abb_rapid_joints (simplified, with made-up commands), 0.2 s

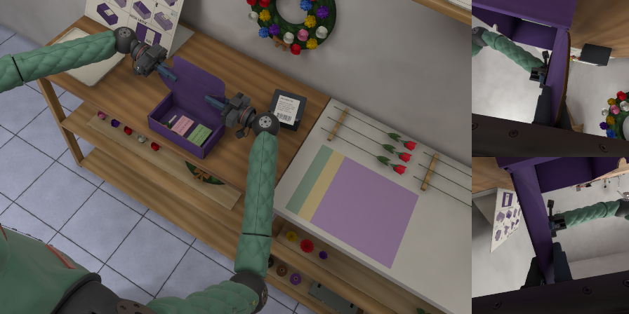R joints 30 15 -24 87 105 -65 110, 829 19 963, 5 100 -3, -100 5 0, 10. L joints 51 44 -59 82 140 -62 93, 843 163 959, -6 -98 -21, 100 -6 0, 2. Torso joints 745. Base. Camera 83 -366 1987, 49 17 -85, 47 -88 10
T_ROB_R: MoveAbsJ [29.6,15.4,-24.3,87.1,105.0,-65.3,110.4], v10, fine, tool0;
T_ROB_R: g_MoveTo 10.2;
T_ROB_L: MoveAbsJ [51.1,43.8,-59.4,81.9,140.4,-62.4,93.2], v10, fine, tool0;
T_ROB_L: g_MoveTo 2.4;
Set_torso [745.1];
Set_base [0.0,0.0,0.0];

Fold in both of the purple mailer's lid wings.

T_ROB_R: MoveAbsJ [29.5,15.4,-24.3,87.1,104.8,-65.0,110.5], v10, fine, tool0;
T_ROB_R: g_MoveTo 0.1;
T_ROB_L: MoveAbsJ [51.0,43.7,-59.4,81.9,140.4,-62.3,93.2], v10, fine, tool0;
T_ROB_L: g_MoveTo 24.4;
Set_base [0.0,-0.1,0.0];
